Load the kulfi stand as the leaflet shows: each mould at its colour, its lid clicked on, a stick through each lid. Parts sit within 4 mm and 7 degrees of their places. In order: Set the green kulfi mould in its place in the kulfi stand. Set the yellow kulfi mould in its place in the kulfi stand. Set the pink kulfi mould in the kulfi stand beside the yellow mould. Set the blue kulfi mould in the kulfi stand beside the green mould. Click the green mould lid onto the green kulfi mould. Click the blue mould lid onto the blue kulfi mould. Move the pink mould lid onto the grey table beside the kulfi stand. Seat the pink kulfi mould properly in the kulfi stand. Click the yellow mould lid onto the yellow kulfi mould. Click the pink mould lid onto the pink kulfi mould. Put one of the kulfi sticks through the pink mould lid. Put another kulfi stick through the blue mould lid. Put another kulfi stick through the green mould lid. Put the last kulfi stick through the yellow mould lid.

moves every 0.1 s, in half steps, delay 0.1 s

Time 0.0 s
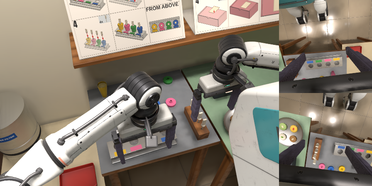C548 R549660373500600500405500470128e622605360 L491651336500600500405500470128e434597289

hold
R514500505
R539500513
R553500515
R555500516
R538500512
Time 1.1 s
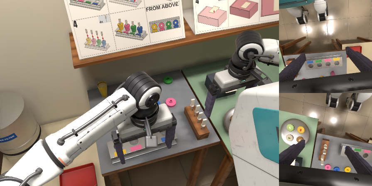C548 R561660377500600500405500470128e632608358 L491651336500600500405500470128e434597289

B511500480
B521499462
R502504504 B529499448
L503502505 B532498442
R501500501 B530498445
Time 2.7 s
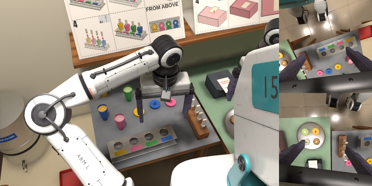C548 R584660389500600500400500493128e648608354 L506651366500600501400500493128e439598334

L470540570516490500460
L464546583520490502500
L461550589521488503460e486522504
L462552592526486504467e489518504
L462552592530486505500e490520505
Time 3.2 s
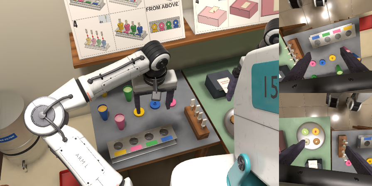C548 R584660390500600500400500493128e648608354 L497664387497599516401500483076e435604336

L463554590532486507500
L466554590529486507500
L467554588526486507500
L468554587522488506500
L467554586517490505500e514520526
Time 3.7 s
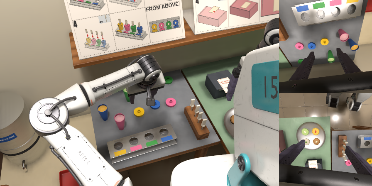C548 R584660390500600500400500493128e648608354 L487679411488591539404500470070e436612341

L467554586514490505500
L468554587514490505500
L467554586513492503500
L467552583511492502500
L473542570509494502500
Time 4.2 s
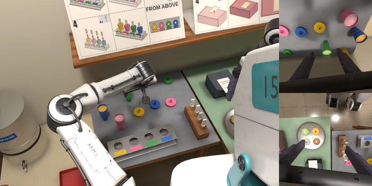C548 R584660390500600500400500493128e648608354 L478694434480586547408500462070e441620350

L482532551506496502500e523520523
L490516529e515504510
Le504502504
hold
hold
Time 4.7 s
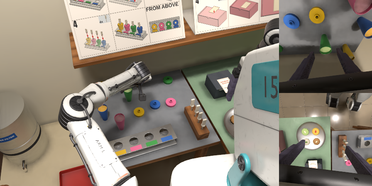C548 R584660390500600500400500493128e648608354 L474699444478584550409500460070e445623353

L496516510
L491532519501498499500
L487546526
L488548529
L492540525
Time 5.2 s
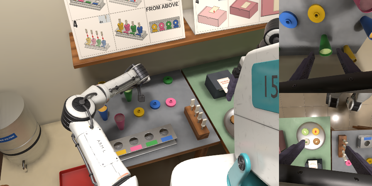C548 R584660390500600500400500493128e648608354 L472707448478584550409500459070e447629356

L494526516
L495516509
L496510507
L499506504
hold
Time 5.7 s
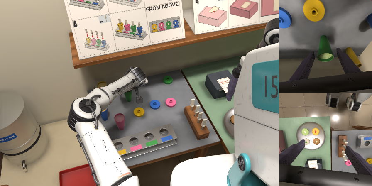C548 R584660390500600500400500493128e648608354 L471713452478584550409500459070e448633357

hold
L500500500500500500460
L500500500500500500460
L500500500500500500460
hold
L500500500500500500460
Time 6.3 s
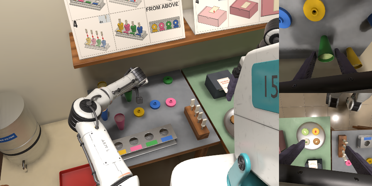C548 R584660390500600500400500493128e648608354 L471713452478584550409501459044e448633357

L500500500500500500490
L500500500500500500490
L500500500500500500490
hold
hold
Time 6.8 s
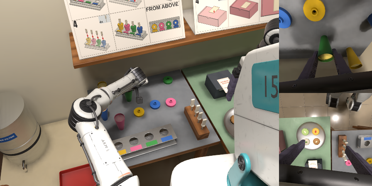C548 R584660390500600500400500493128e648608354 L471713452478584550409501459044e448633357

hold
hold
hold
L500486500e503486500
L500474497
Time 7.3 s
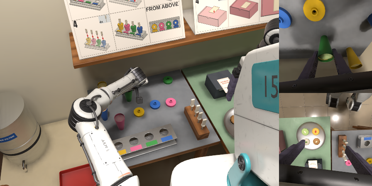C548 R584660390500600500400500493128e648608354 L471713452478584550409501459044e448631357

L505472486
L508480473
L515478459
L518474446
L523472435499498501500
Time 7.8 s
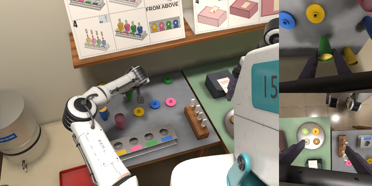C548 R584660390500600500400500493128e648608354 L473706445478584550409501459044e444626353

L524472431e482468478
L525472429e483468477
L524472428e483472477
L525476426499498499500e486476480
L525478426
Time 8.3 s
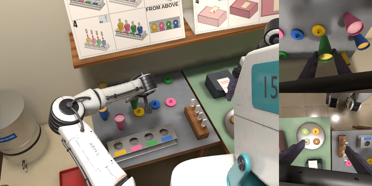C548 R584660390500600500400500493128e648608354 L480698425477583550409500458044e438618347

L527482425
L527486425
L527492425
L529498425499500501500e505484497
L530504427e511484502
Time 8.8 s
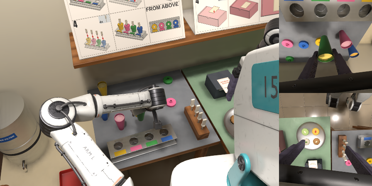C548 R584660390500600500400500493128e648608354 L488694403477583550409501458044e437614344

L527510433e512492508
L524512446499502499500e509500508
L519512461e510500509
L511508478
L504504493
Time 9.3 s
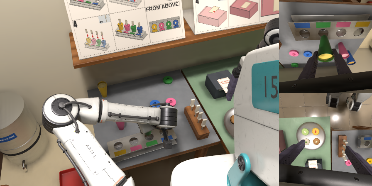C548 R584660390500600500400500493128e648608354 L494697390478584550409501459044e439613346

hold
hold
hold
hold
L501514499
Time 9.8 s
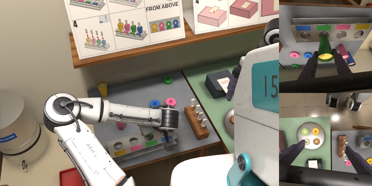C548 R584660390500600500400500493128e648608354 L494697390478584550409501459044e439614346

L500532497500502503500
L501542499
L501542499500500500500
L500534500
L500526500
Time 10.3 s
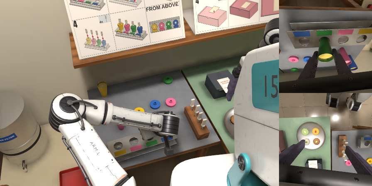C548 R584660390500600500400500493128e648608354 L494706389477584550409500459044e441619350

L501518499e506504505
L500510500
L500504500
L500504500500500500514
hold
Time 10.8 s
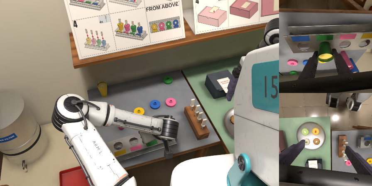C548 R584660390500600500400500493128e648608354 L494710389477584550409500459044e442620350

hold
hold
hold
hold
hold
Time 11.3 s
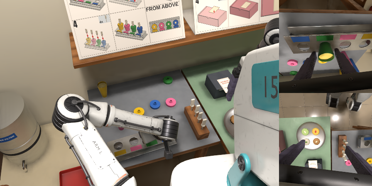C548 R584660390500600500400500493128e648608354 L494710389477584550409500459058e442620350

hold
hold
hold
hold
hold
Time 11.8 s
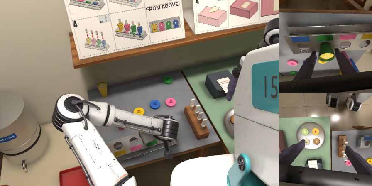C548 R584660390500600500400500493128e648608354 L494710389477584550409500459058e442620350

hold
hold
hold
hold
hold
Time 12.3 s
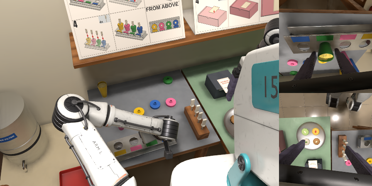C548 R584660390500600500400500493128e648608354 L494710389477584550409500459058e442620350

hold
hold
hold
L500484500
L500470500
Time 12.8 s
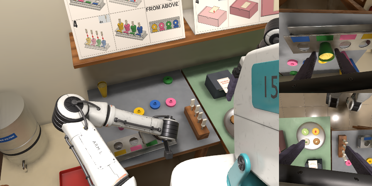C548 R584660390500600500400500493128e648608354 L494709389477584550409500459058e442620350

L500468500
L497472503
L486478519
L470486537501502501512
L453490560504508501500e463500467
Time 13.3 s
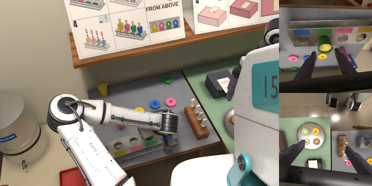C548 R584660390500600500400500493128e648608354 L492702392477584550409500459058e438617346

L439488575507510501500
L433488579510512504500
L433492579512516505500
L433496579513518503500
L431498578513518503500e461536463
